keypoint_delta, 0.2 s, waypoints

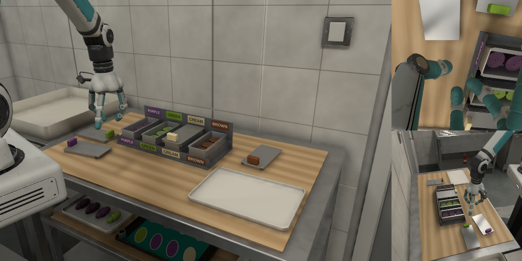R -280 354 979, 3 100 1, 97 -3 23, 30, tips 0 -23 146, 113 -37 129, 13 19 147, -13 18 147, -113 -37 129. Base. Camera 492, -1 39 92, 100 2 0

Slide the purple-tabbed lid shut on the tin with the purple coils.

R448500512499500509492502489t500500500i499500501m500499499r501499500l500500500 B500500500
